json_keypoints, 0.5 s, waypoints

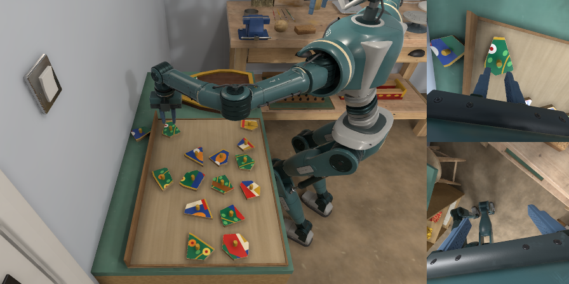R 356 -323 290, 0 0 -100, 0 -100 0, 110. L 448 546 78, 1 0 -100, -71 -70 -1, 28. Base. Camera -256 1040 801, 49 -51 -71, -73 -69 0
{"right": {"points": [355.8, -323.0, 410.0, 355.9, -258.0, 290.0, 355.8, -388.0, 290.0]}, "left": {"points": [447.1, 546.3, 198.5, 431.0, 529.3, 78.3, 465.5, 563.0, 78.6]}, "base": [0.0, 0.0, 0.000]}

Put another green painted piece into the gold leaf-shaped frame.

{"right": {"points": [355.9, -323.0, 409.9, 356.0, -258.0, 289.9, 355.8, -388.0, 289.9]}, "left": {"points": [451.9, 541.9, 153.0, 445.9, 534.8, 32.9, 460.3, 549.0, 33.0]}, "base": [-0.1, 0.0, 0.000]}
